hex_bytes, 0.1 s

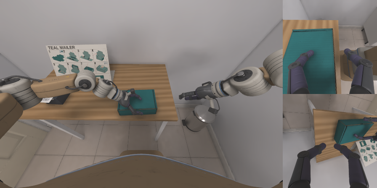R 221 393 282, -40 85 36, -92 -38 -12, 21, tips 0 -19 146, 0 19 147. L -7 482 288, 71 71 3, 5 -1 -100, 85, tips 0 48 146, 0 -53 146. Base. Head 0 52. Camera 1434, 0 79 62, 100 0 0

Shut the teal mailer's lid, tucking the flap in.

800800800800800800D578008008008008008007F580780B7DD80D7E173F800800800800813805800800800800800
